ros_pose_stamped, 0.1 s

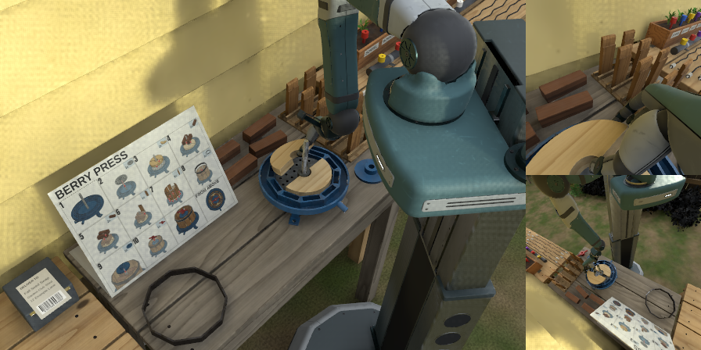R 194 -373 103, 49 -6 -87, -40 -90 -17, 33, tips 14 14 124, 14 79 125, 6 45 64. Base. Camera 401 710 1153, -6 -68 -73, -100 9 -1
pose: {position: {x: 0.1935, y: -0.3726, z: 0.1033}, orientation: {x: -0.942, y: 0.218, z: -0.254, w: 0.029}}
gripper: {position: 0.0328}
thumb: {thumb_x: 0.0140, thumb_y: 0.0141, thumb_z: 0.1244}
index: {index_x: 0.0141, index_y: 0.0790, index_z: 0.1251}
middle: {middle_x: 0.0065, middle_y: 0.0447, middle_z: 0.0636}
base: {forward: 0.0000, left: 0.0000, turn_left: 0.000}

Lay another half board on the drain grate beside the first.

pose: {position: {x: 0.1774, y: -0.3639, z: 0.0963}, orientation: {x: -0.925, y: 0.257, z: -0.281, w: 0.013}}
gripper: {position: 0.0178}
thumb: {thumb_x: 0.0165, thumb_y: 0.0436, thumb_z: 0.1179}
index: {index_x: 0.0180, index_y: 0.0500, index_z: 0.1186}
middle: {middle_x: 0.0065, middle_y: 0.0447, middle_z: 0.0641}
base: {forward: -0.0002, left: 0.0000, turn_left: 0.000}
